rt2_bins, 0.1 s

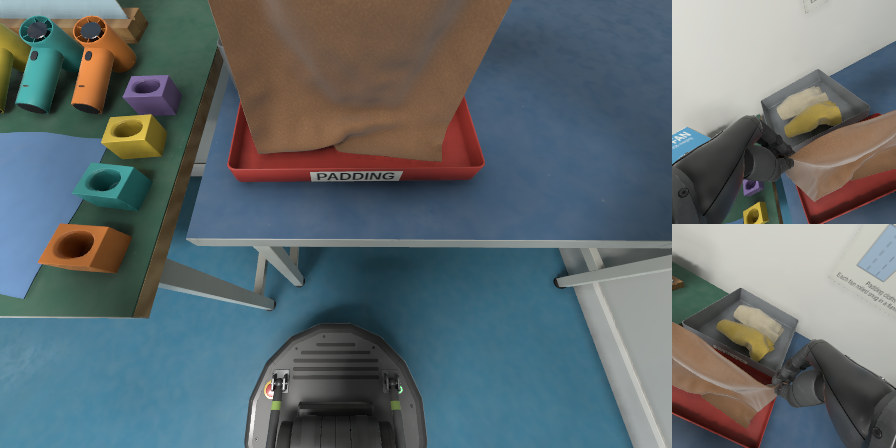R 540 -153 1040, 0 21 -98, 100 1 0, 0, tips 14 39 125, 24 47 125, 7 48 125, -10 43 56, -22 42 51. L 538 96 1040, 0 -21 -98, -100 -1 0, 0, tips 16 -42 124, 24 -49 125, 6 -45 124, -10 -43 56, -22 -42 51. Base. Head 0 45. Camera 256 0 1085, 39 0 -92, 0 -100 0

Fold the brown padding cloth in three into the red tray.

0 124 128 133 128 128 128 255 128 128 128 128 128 128 128 128 128 128 128 128 128 128 128 124 128 133 128 128 128 254 128 128 128 128 128 128 128 128 128 128 128 128 128 128 128 128 128 128 128 128
